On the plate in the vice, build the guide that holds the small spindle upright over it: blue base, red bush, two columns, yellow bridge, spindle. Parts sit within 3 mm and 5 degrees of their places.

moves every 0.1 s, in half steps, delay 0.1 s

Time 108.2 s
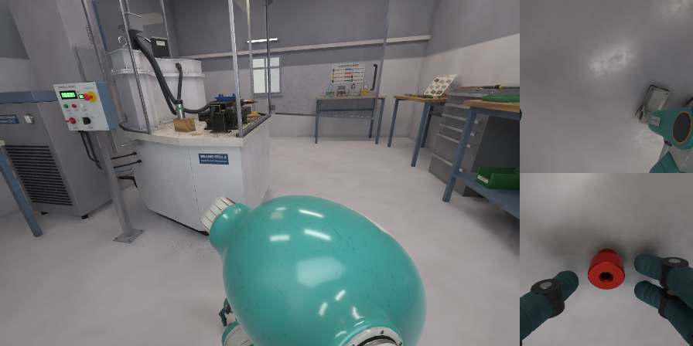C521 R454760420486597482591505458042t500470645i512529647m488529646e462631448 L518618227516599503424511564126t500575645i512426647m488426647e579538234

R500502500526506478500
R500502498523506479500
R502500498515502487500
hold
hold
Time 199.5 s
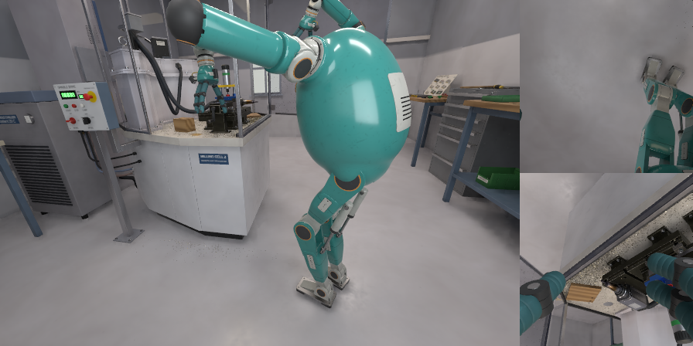C521 R557452584472586542416499446062t500460646i512539647m488539647e632436589 L456518458507599485545511589126t500575645i512426647m488426647e462464393

B498497498
B495492495
B491486491
B488481488
B485476486
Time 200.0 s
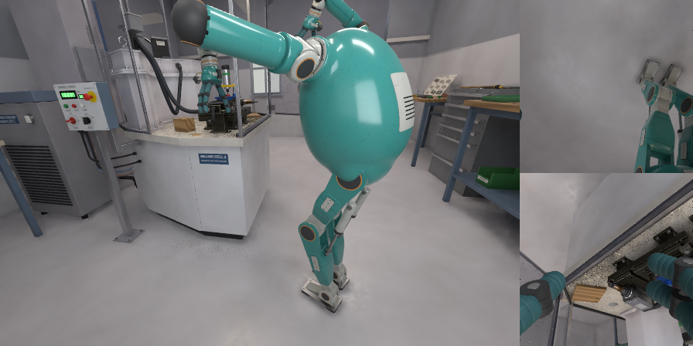C521 R563452586473586543415499448062t500460646i512539647m488539647e637435589 L460518461507599485546511588126t500575645i512426647m488426647e464464395

B483472484
B481469481
B479466479
B478465479
B478465479
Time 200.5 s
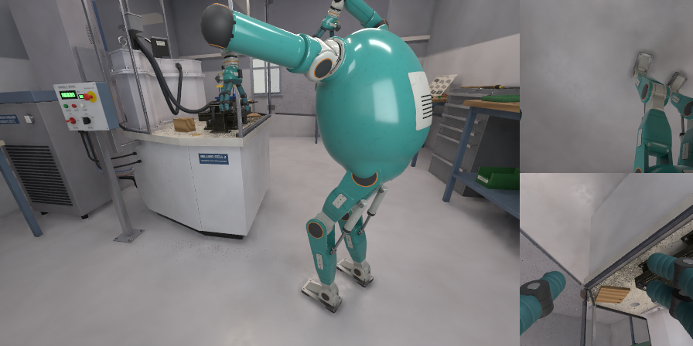C521 R590452591476586544411499454062t500460646i512539647m488539647e663435590 L479518474505599484552511584126t500575645i512426647m488426647e477464408

B478465479
B479466479
B480469481
B482471483
B485475485
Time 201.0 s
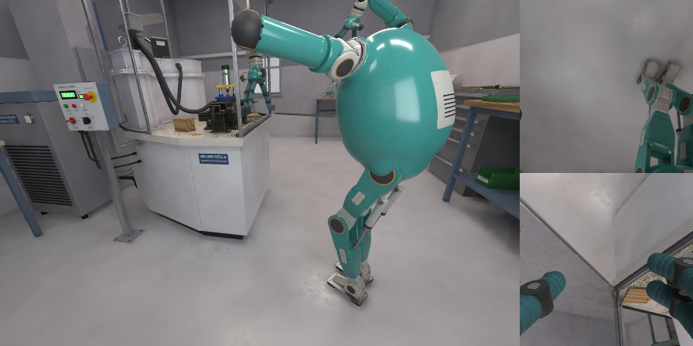C521 R621452595479586546408499461062t500460646i512539647m488539647e693436588 L501518487504599484559511580126t500575645i512426647m488426647e494464421

B488480487
B490485490
B494490494
B497495497
hold
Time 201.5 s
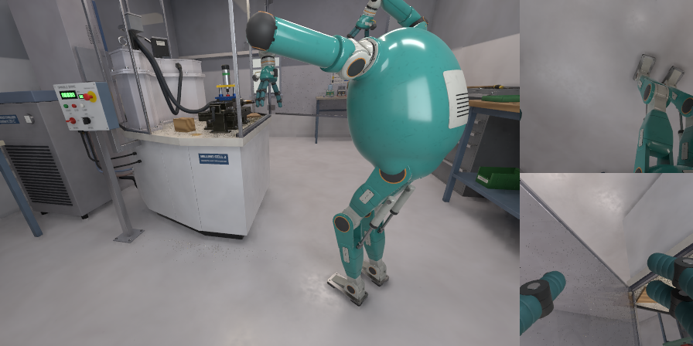C521 R636452596481586547407499464062t500460646i512539647m488539647e710436586 L512517492503599484562511578126t500575645i512426647m488426647e503464428

hold
hold
hold
hold
hold
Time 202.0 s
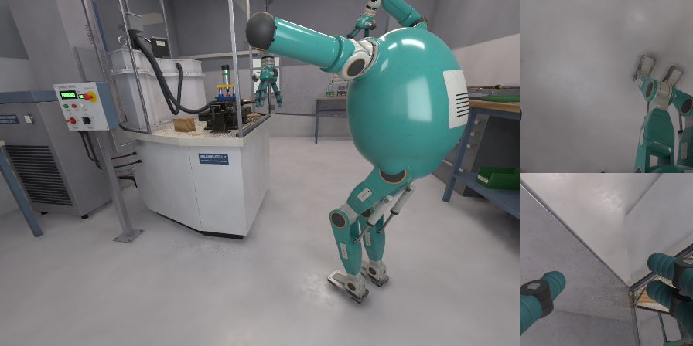C521 R635452596481586547407499464062t500460646i512539647m488539647e710436585 L511518492503599484562511578126t500575645i512426647m488426647e504464428

hold
R502506474500492500500t500505500i500495500m500495500
R507512450500482498500
R530520446500474498500t500505500i500495500m500495500
R553528455498468500500t500505500i500495500m500495500
R575532487498466500500t500507499i500495499m500495499
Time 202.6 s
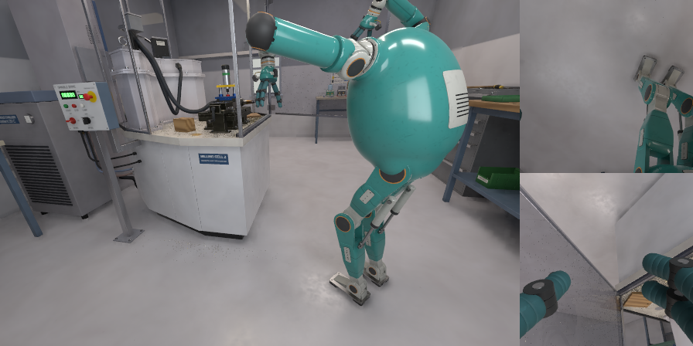C521 R638455588477586545412500453053t500464646i512535647m488535647e715437584 L511518492503599484562511578126t500575645i512426647m488426647e504464428

R587528520500464502500t500503500i500497500m500497500
R592526540502466502500t500507498i500494499m500494499
R595524550502470502500t500499500i500500501m500500501e583584419
R595524552502472502500i500501500m500501500e563578426
R595524554502472502500e546566435
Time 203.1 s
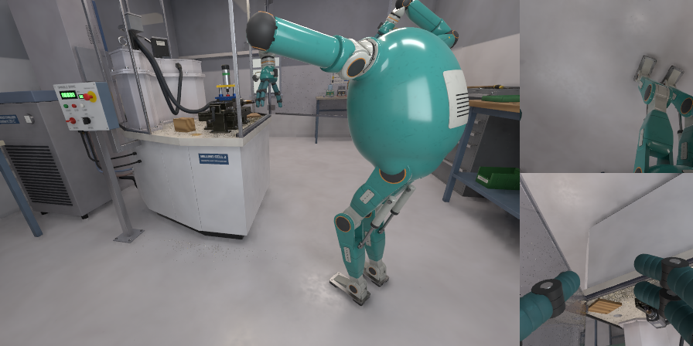C521 R661463592462586536430499428040t500471645i512528646m488528646e741458566 L511518492503599484562511578126t500575645i512426647m488426647e504464428

R595524554502474500500m500501500e532552446
R595526554502474500500e521544459
R595524554502474500500e514538471
R595522554504474500500e507524482
R595526554504472500500
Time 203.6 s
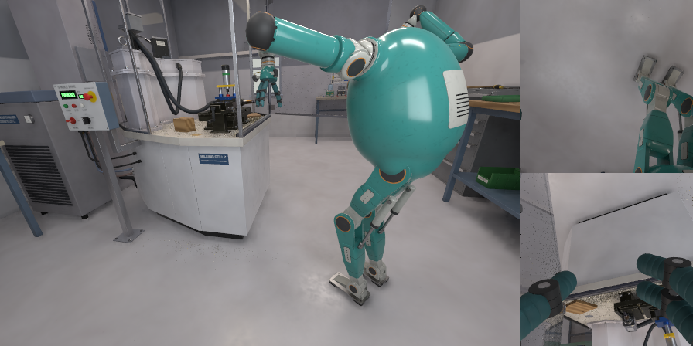C521 R684469605453584526449498414045t500469645i512531647m488531646e750472552 L511518493503599484562511578126t500575645i512426647m488426647e504464428

R593524554504472500500e503492492
R590526558502472500500e498476506
R582528564502472502500e491466519
R547534577503476508500e484468537
R510540589507482514500
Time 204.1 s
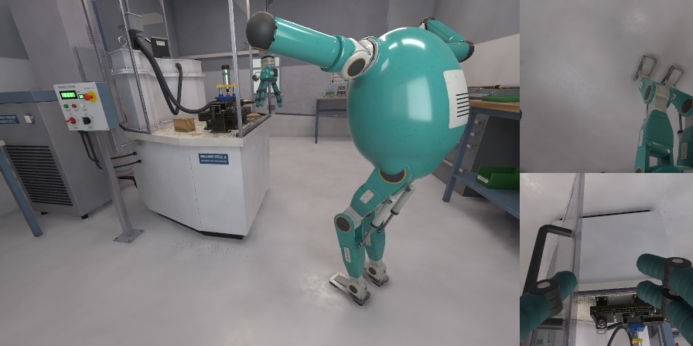C521 R712477621444582513476499403045t500469645i512531647m488531647e749470553 L511518492503599484562511578126t500575645i512426647m488426647e504464428

R474542592507488520500
R452540587505492520500e468486558
R451530571505494516500e469488550
R461520552505496512500
R478512529
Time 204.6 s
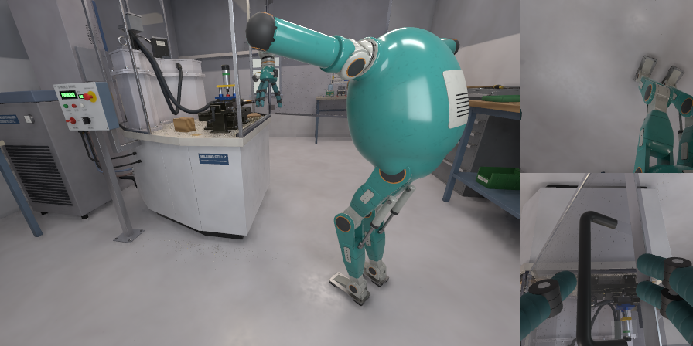C521 R707487642431572508487499401045t500468645i512531647m488531647e742464567 L511518493503599484562511578126t500575645i512426647m488426647e504464428

R491502509
hold
hold
hold
hold
R498500500500500502500
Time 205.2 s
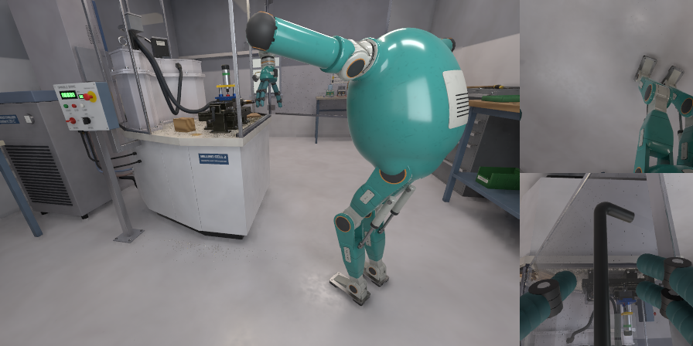C521 R703489647428569509488501401045t500469645i512531647m488531647e740463569 L511518493503599484562511578126t500575645i512426647m488426647e504464428

hold
R498500500
hold
hold
hold
R469500510t500502500i500498500m500498500
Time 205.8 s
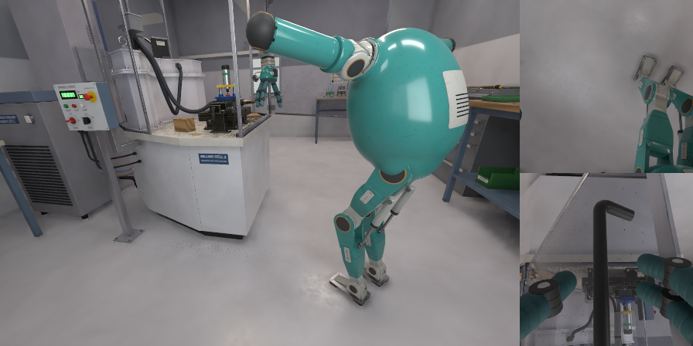C521 R703489647427568509488500401045t500468645i512531647m488531647e740463569 L511518493503599484562511578126t500575645i512426647m488426647e504464428

R441500518500498500500t500508499i500494499m500494499
R435500516t500503500i500498500m500498500
R447500509t500509498i500492499m500493499
R470500502t500498501i500501501m500503501
Rt500497501
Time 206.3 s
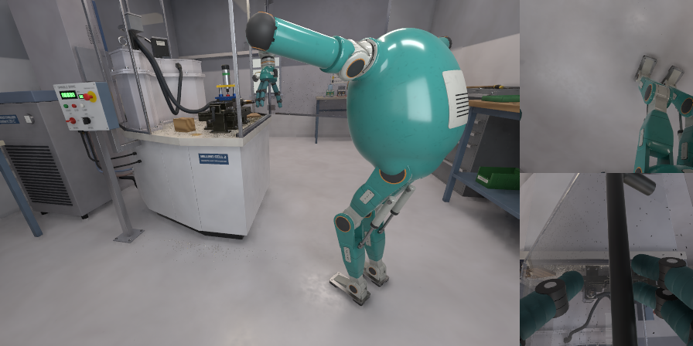C521 R691489650427568508490500401035t500474645i512527646m488526646e737461572 L511518493503599484562511578126t500575645i512426647m488426647e504464428

hold
Rt500504500i500495500m500496500
Rt500505500i500498500
Rt500505500i500499500m500495500
Rt500505500m500495500
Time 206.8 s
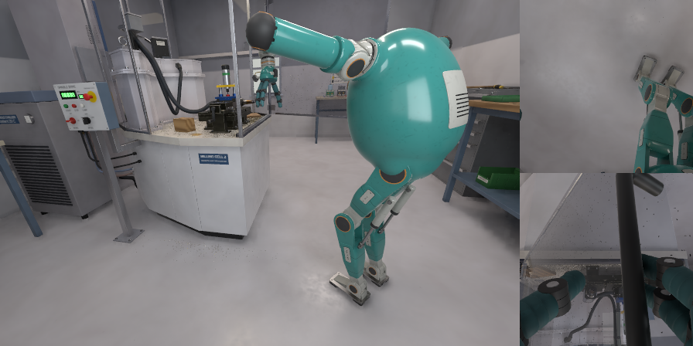C521 R689489650427568508489500401033t500475645i512526647m488525647e737461572 L511518493503599484562511578126t500575645i512426647m488426647e504464428

Rt500505500m500495500
Rt500505500m500495500
Rt500505500m500495500
Rt500505500m500495500
Rt500505500m500495500
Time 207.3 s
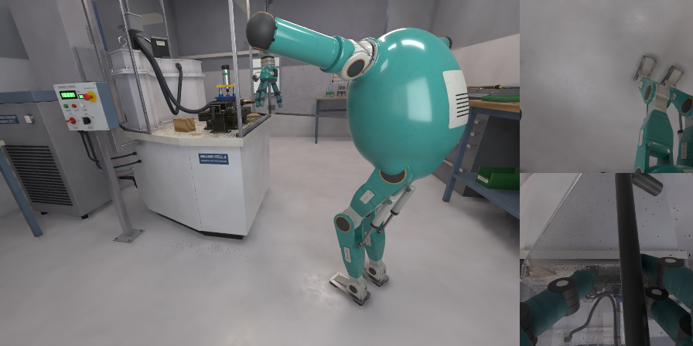C521 R689489650427568508489500401022t500483645i512526647m488517647e738461572 L511518493503599484562511578126t500575645i512426647m488426647e504464428

Rt500505500m500495500
Rt500505500m500495500
Rt500505500m500495500
Rt500505500m500495500
Rt500505500m500495500
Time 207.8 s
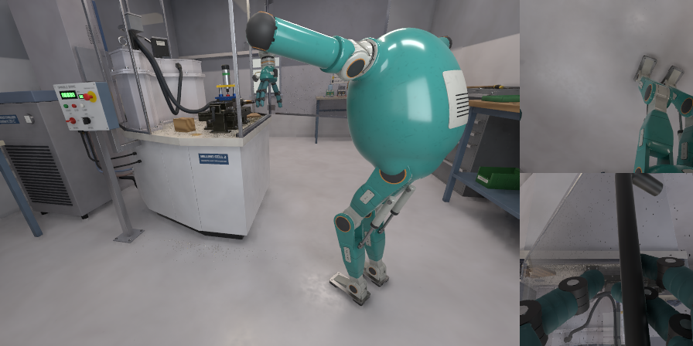C521 R689489650427568508489500401011t500490645i512526647m488510647e737461572 L511518493503599484562511578126t500575645i512426647m488426647e504464428

Rm500495500
Rt500505497i500494498m500496498
Rt500512493i500487496m500490495
Rt500520488i500479494m500483491
Ri500483495
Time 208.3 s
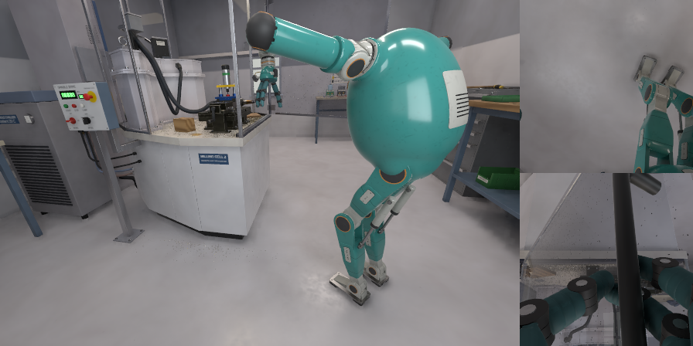C521 R689489650427568508489500401000t500499643i512520645m488505645e738461572 L511518493503599484562511578126t500575645i512426647m488426647e504464428

Rt500508495i500493498m500490495
Rt500501500i500503501m500495498
Rt500494503i500508503m500500501
hold
Rt500496502
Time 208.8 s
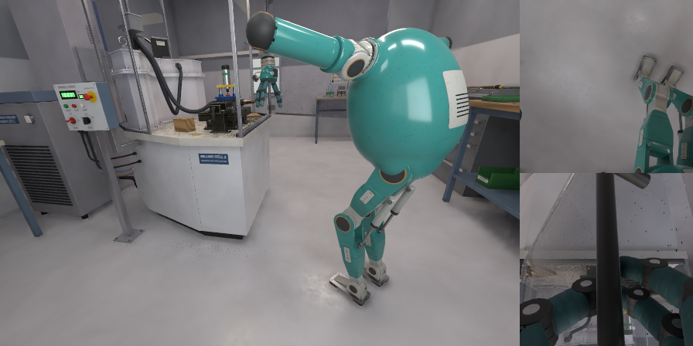C521 R690489650427568508489500401000t500501642i512514644m488505646e738461572 L511518493503599484562511578126t500575645i512426647m488426647e504464428

Rt500497501
R498500500t500495502i500498501m500501501
R491500491t500495502i500497501
R483500479i500496501
R472500466500498500500i500495500
R461500455i500494500
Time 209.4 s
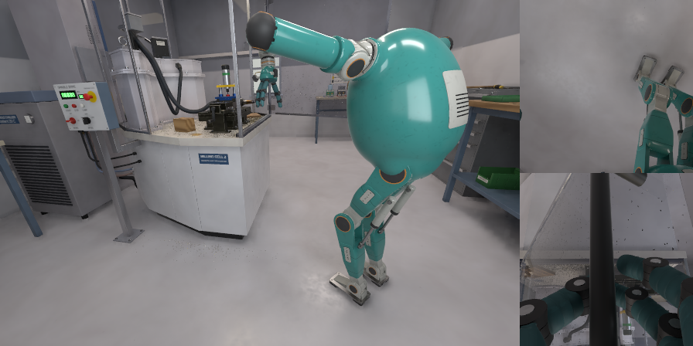C521 R688489648427568508489500401000t500495644i512516647m488504647e739462571 L511518493503599484562511578126t500575645i512426647m488426647e504464428

R450500445500496500500i500494500
R440500436i500494500e522528471
R432500431500496502500i500494499e518528475
R428498431t500501499i500497499m500498499
R426502431498496500500t500511494i500491495m500490495
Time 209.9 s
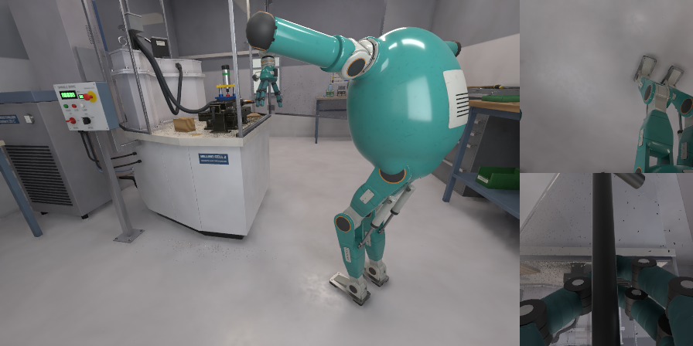C521 R675489635427568507492501400000t500494645i512508647m488504647e744468563 L511517493503599484562511578126t500575645i512426647m488426647e504464428

R424498433t500519488i500485492m500484491
R422500435500496502500t500519489m500485492
R420500437500496502500t500511494i500492496m500491495e498500506
R420500439500496502500t500503498i500498499m500496498
R418500442500496502500t500497501i500503501m500501501
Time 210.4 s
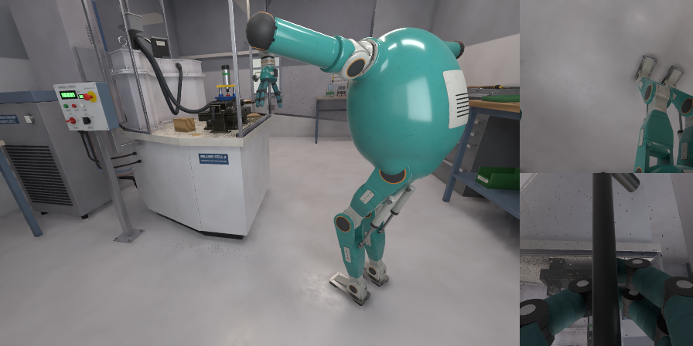C521 R652489615426568504495500400000t500498642i512503644m488501645e745469562 L511518493503599484562511578126t500575645i512426647m488426647e504464428

R415502444t500497501i500504502m500502501
R415500446i500503501
R413500448t500499500
R413500450t500499500
R411500452
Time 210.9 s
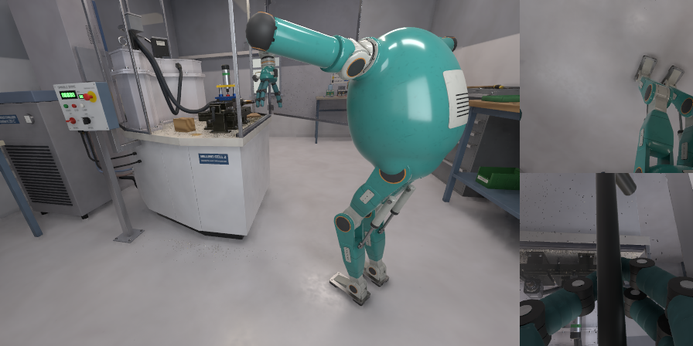C521 R629489600426567503496500400000t500495643i512507646m488503646e740461569 L511518493503599484562511578126t500575645i512426647m488426647e504464428

R411500454
R411500456i500499500
R408500460e418444551
R406500462e409440546
R406498464e401444540
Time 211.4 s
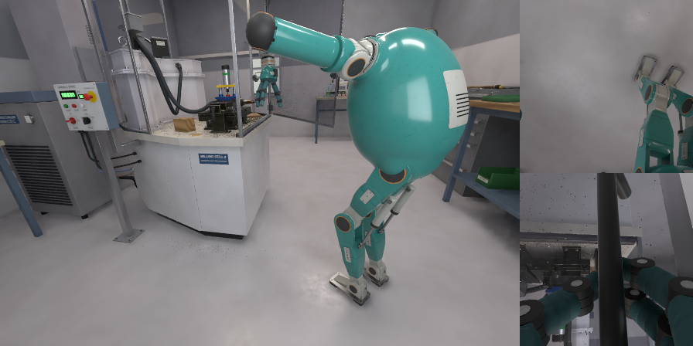C521 R604489588426567503496500400000t500494643i512506646m488502646e722447584 L511518493503599484562511578126t500575645i512426647m488426647e504464428

R404500466e396448533
R404500470500502502500e390454525
R404500472e389460517
R404500474e391468511
R403500476500502502500e391476505
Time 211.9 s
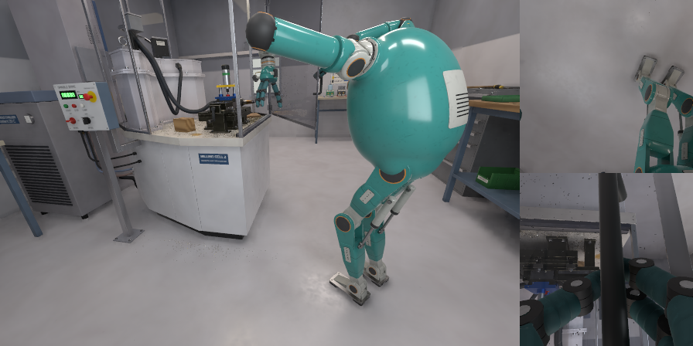C521 R581489580426567503496500400000t500494643i512506646m488503646e692433592 L511518493503599484562511578126t500575645i512426647m488426647e504464428

R403500478500502504500e396484499
R401500481499504508500t500501500m500500501
R401498485501508512500m500500501
R403496488501510514500m500501500
R402498490501510514500m500500499
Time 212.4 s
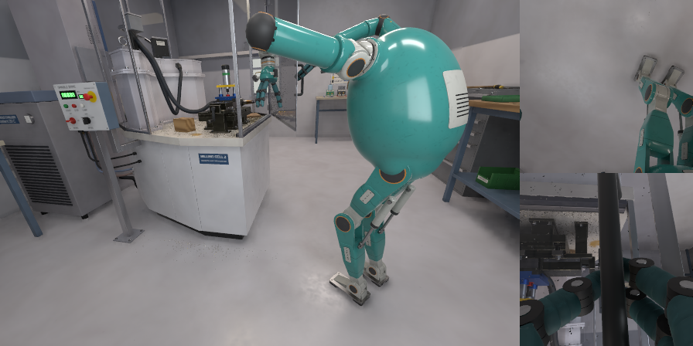C521 R551489574423563506492500400000t500494643i512506646m488503647e663430592 L511518493503599484562511578126t500575645i512426647m488426647e504464428

R400498493503508514500
R400498495503508516500e413530486
R400498495503508516500
R400500499503510514500
R400500503503510514500
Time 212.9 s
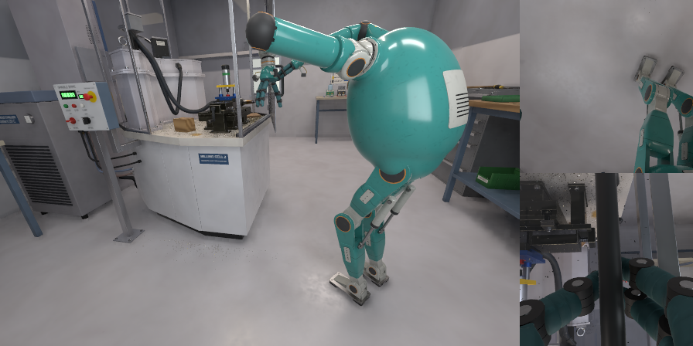C521 R526488572416553513485500401000t500495643i512506646m488503646e640437589 L511518493503599484562511578126t500575645i512426647m488426647e504464428

R399498505503508514500
R401498508503508514500m500499500
R401498508503508514500
R411500510503508512500e431540449
R423498511503508512500e441534448
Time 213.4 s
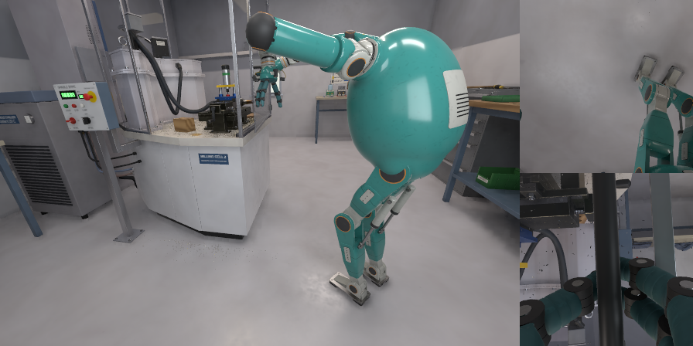C521 R496487574412541522476500403000t500495643i512506646m488503646e618449579 L511518493503599484562511578126t500575645i512426647m488426647e504464428

R439498510503506510500e455534457
R457500509502504506500
R482500505t500510496i500491496m500493497
R496496504502502502500t500518491i500486493m500485492
Rt500521488i500484491m500482490
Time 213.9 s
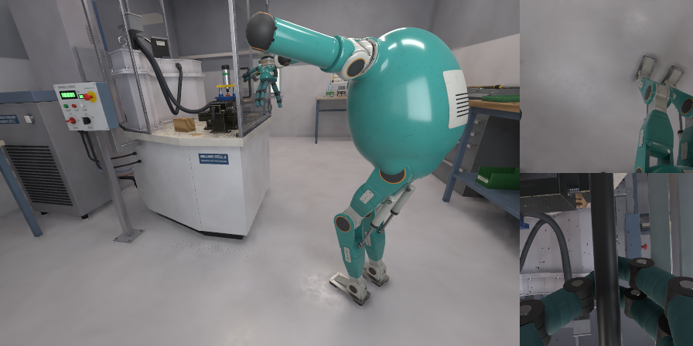C521 R481487576410535527472500404000t500494644i512506646m488503646e607457568 L511518493503599484562511578126t500575645i512426647m488426647e504464428

hold
Ri500487493m500484491
Rt500508495i500494497m500492495
Rt500491501i500508501m500508500
Rt500481502i500517502m500518501
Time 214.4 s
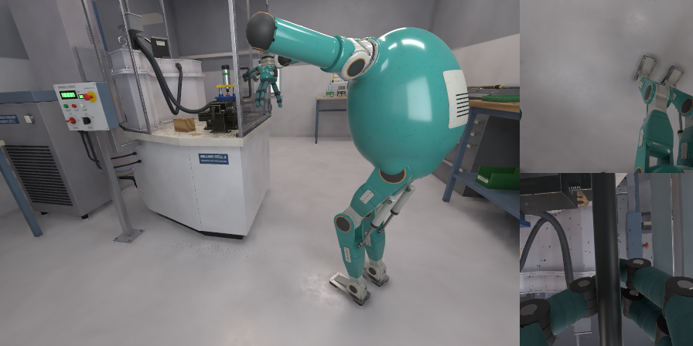C521 R481487576410534527471500404000t500498642i512504644m488502645e607457568 L511518493503599484562511578126t500575645i512426647m488426647e504464428

Rt500480503i500517503m500519502
Rt500484503i500514502m500515502
Rt500492501i500507501
Rt500497501i500502500m500503500
R502500498t500497500i500503500m500505500
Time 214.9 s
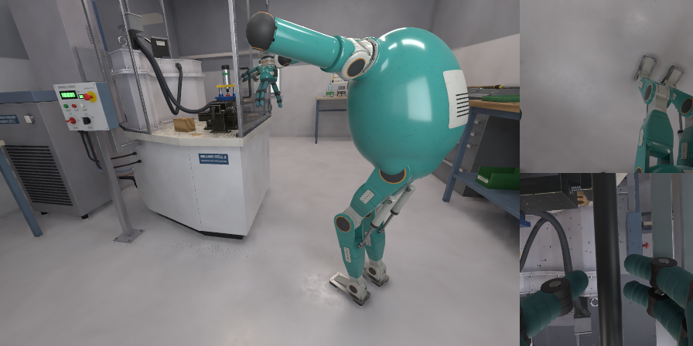C521 R481487576410534527471500404027t500477645i512522647m488521647e607457568 L511518493503599484562511578126t500575645i512426647m488426647e504464428

R514500495t500492500i500508499m500511499
R533500490t500492500i500508500m500509500
R553500485
R567500482498500496500i500503500m500502500
R576500479495500488500
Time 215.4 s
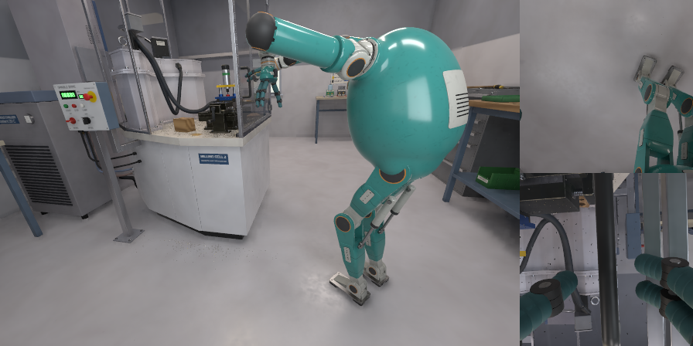C521 R490487573410534527471500404044t500469646i512529647m488530647e612454574 L511518493503599484562511578126t500575645i512426647m488426647e504464428

R578502477495500482500e547446521
R567504480495500482500
R551502485495500484500
R527504492
R508500499
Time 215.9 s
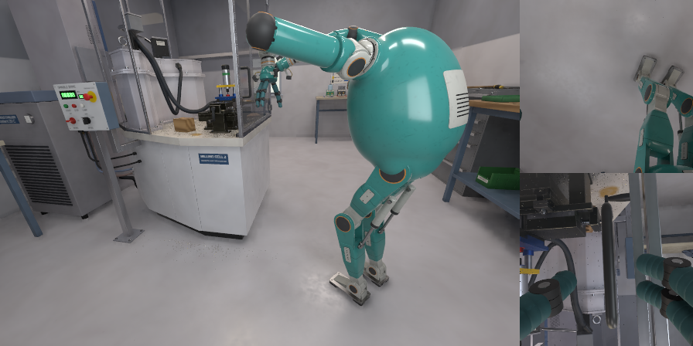C521 R507488568415547526471500404045t500469646i512530647m488531647e623443580 L511518492503599484562511578126t500575645i512426647m488426647e504464428

hold
hold
hold
hold
hold
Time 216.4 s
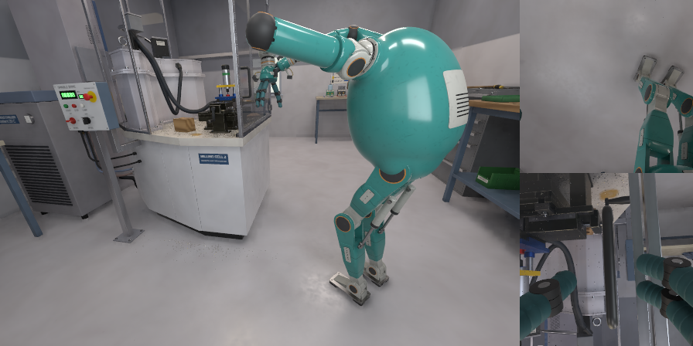C521 R508488568416548525471500404045t500469646i512530647m488531647e624442580 L511518493503599484562511578126t500575645i512426647m488426647e504464428

hold
hold
hold
hold
hold
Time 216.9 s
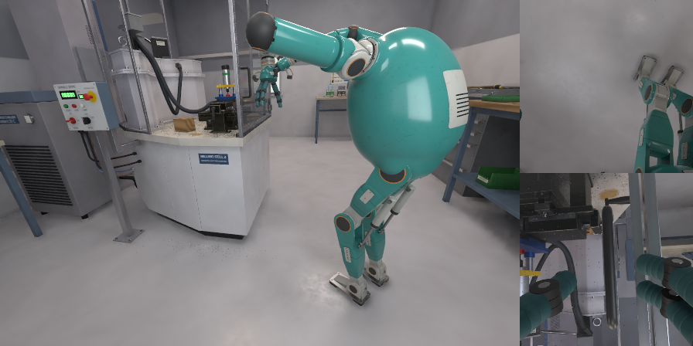C521 R508488568416548525471500404045t500469646i512530647m488531647e624442580 L511518493503599484562511578126t500575645i512426647m488426647e504464428

done
